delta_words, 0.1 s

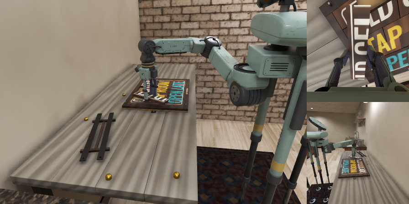R -34 400 950, 1 100 -1, 63 0 78, 48. Base. Camera 479, -2 42 91, 100 4 0

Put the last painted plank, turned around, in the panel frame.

R left 23 away 60 tipaway 1 cw 21 close 10 B500500500
